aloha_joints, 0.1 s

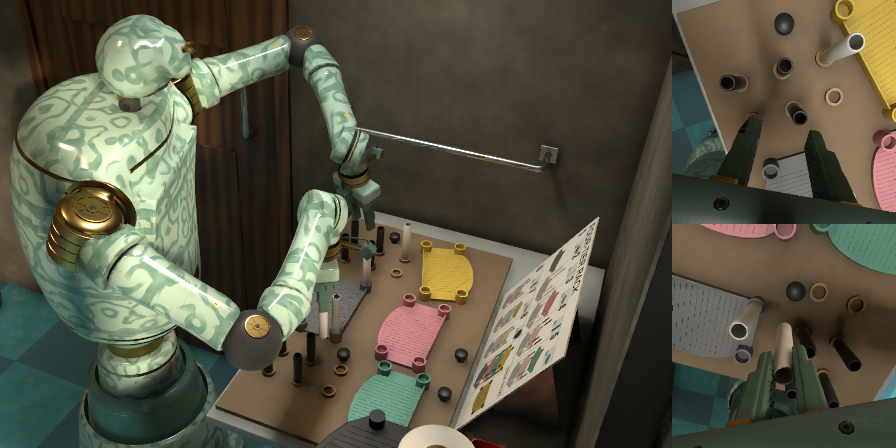R joints 75 22 -74 108 117 -128 112, 425 -59 149, 1 0 -100, 24 -97 1, 17. L joints 112 42 -121 112 104 -84 139, 480 231 144, 16 15 -98, 69 -72 1, 40. Torso joints 316. Base. Camera 552 -1130 1114, -8 81 -59, 99 11 2
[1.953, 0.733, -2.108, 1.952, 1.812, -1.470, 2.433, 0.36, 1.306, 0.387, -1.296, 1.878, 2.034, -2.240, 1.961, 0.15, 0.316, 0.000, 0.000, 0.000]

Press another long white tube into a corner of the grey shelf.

[1.955, 0.734, -2.108, 1.954, 1.813, -1.471, 2.433, 0.36, 1.330, 0.290, -1.360, 1.919, 2.039, -2.228, 2.106, 0.00, 0.316, 0.000, 0.000, 0.000]
